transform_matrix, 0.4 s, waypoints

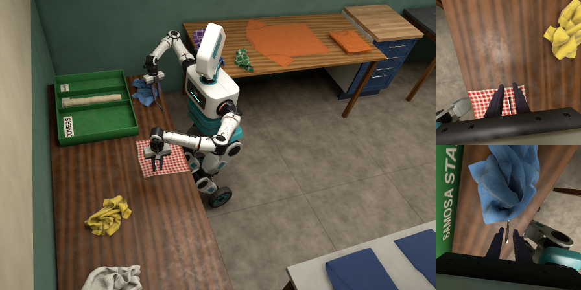R 247 -308 59, -1 26 -97, -100 -2 1, 26. L 531 280 137, 0 0 -100, 97 -25 0, 24. Base. Camera 1013 1286 1606, -44 -51 -74, -84 54 12
right matrix: 0.020 -1.000 -0.011 0.247 -0.965 -0.022 0.261 -0.308 -0.261 0.006 -0.965 0.059; gripper: 0.026
left matrix: 0.246 0.969 -0.003 0.531 0.969 -0.246 -0.001 0.280 -0.002 -0.003 -1.000 0.137; gripper: 0.024
base: 0.000 0.000 0.000

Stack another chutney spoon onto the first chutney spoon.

right matrix: 0.053 -0.998 -0.021 0.247 -0.964 -0.057 0.261 -0.294 -0.262 0.006 -0.965 0.016
left matrix: 0.246 0.969 -0.003 0.531 0.969 -0.246 -0.001 0.280 -0.002 -0.003 -1.000 0.138
